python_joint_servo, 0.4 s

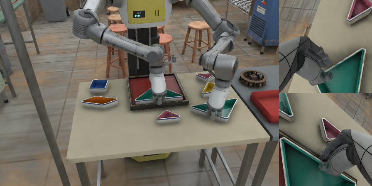R joints 80 33 -88 83 -110 67 -106, 591 -16 51, -36 0 -93, 93 -3 -36, 3, tips 16 38 135, 26 58 135, 7 58 135, -11 47 60. L joints 58 30 -47 68 60 -85 -1, 730 203 57, -36 30 -88, -68 56 47, 19, tips 16 -33 134, 26 -68 136, 6 -68 136, -11 -43 71. Torso joints 744. Base. Camera 1535 -212 746, -82 9 -56, 13 99 -4
right.servo_j([1.389, 0.570, -1.542, 1.450, -1.916, 1.172, -1.852])
right.gripper.move(0.003)
right.move_thumb(0.016, 0.038, 0.135)
right.move_index(0.026, 0.058, 0.135)
right.move_middle(0.007, 0.058, 0.135)
right.move_ring(-0.011, 0.047, 0.060)
left.servo_j([1.007, 0.527, -0.827, 1.184, 1.052, -1.479, -0.010])
left.gripper.move(0.019)
left.move_thumb(0.016, -0.033, 0.134)
left.move_index(0.026, -0.068, 0.136)
left.move_middle(0.006, -0.068, 0.136)
left.move_ring(-0.011, -0.043, 0.071)
torso.move(0.744)
base.move(0.000, 0.000, 0.000)

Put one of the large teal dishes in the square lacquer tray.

right.servo_j([1.438, 0.608, -1.517, 1.490, -1.872, 1.213, -1.862])
right.gripper.move(0.021)
right.move_thumb(0.015, 0.029, 0.134)
right.move_index(0.026, 0.070, 0.135)
right.move_middle(0.007, 0.070, 0.135)
right.move_ring(-0.011, 0.045, 0.065)
left.servo_j([0.989, 0.504, -0.840, 1.138, 1.034, -1.433, -0.032])
left.gripper.move(0.004)
left.move_thumb(0.017, -0.040, 0.134)
left.move_index(0.026, -0.057, 0.136)
left.move_middle(0.006, -0.060, 0.136)
